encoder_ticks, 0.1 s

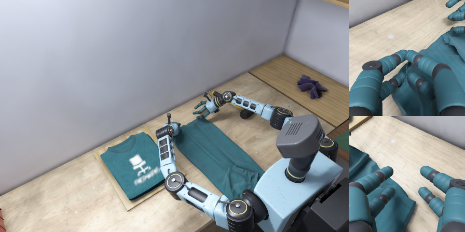R joints 75 20 -71 40 -74 44 -127, 745 -105 932, 53 60 -60, 68 -72 -13, 37, tips 18 -27 131, 19 27 131, -19 26 131, -19 -27 131. L joints 74 23 -72 52 -82 42 -115, 726 75 936, 52 -60 -61, -68 -72 13, 0, tips 19 4 131, 19 -5 132, -19 -7 128, -19 9 129. Torso joints 662. Base. Camera -155 610 2049, 60 -37 -71, -56 -83 -5
2900,2281,1236,2509,1210,2554,599,37,18,-27,131,19,27,131,-19,26,131,-19,-27,131,2886,2313,1226,2643,1112,2525,739,0,19,4,131,19,-5,132,-19,-7,128,-19,9,129,662,0,0,2048

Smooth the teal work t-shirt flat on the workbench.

2900,2280,1236,2508,1210,2554,599,37,18,-27,131,19,27,131,-19,27,131,-19,-27,131,2881,2310,1228,2637,1114,2523,732,0,19,-19,116,19,33,104,-19,20,110,-19,-20,110,662,0,0,2048
